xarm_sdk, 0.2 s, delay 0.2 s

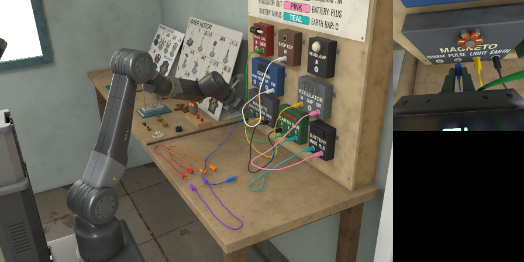R 740 201 905, 71 1 -71, 1 -100 0, 13. Base. Camera -46 -1096 1541, 36 83 -42, 91 -42 -6
arm.set_servo_cartesian([739.8, 200.9, 905.3, 180.0, -44.9, 0.6])
arm.set_gripper_position(103)
base.move(0.0, 0.0, 0.0)

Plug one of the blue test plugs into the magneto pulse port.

arm.set_servo_cartesian([750.3, 200.6, 905.7, 180.0, -45.0, 0.5])
arm.set_gripper_position(3)
base.move(-0.1, 0.0, 0.0)
